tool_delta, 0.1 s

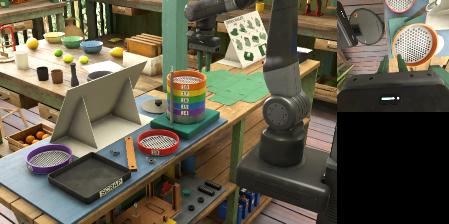R 138 513 1514, 0 100 0, -81 0 59, 24. Camera 796, 0 42 91, 100 0 0

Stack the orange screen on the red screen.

R503501534500500500500
